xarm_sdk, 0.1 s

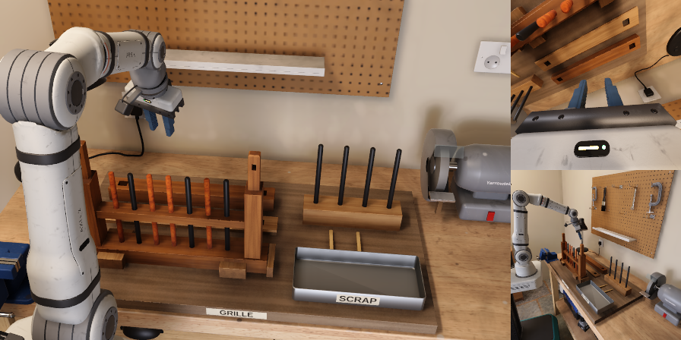R 532 70 322, 30 6 -95, 10 99 10, 31. Camera -455 -477 1001, 77 26 -58, 32 -95 1
arm.set_servo_cartesian([531.8, 69.7, 321.6, 174.1, 17.0, 172.3])
arm.set_gripper_position(239)

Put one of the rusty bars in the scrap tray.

arm.set_servo_cartesian([500.9, 82.4, 321.3, 174.9, 19.4, 181.5])
arm.set_gripper_position(200)
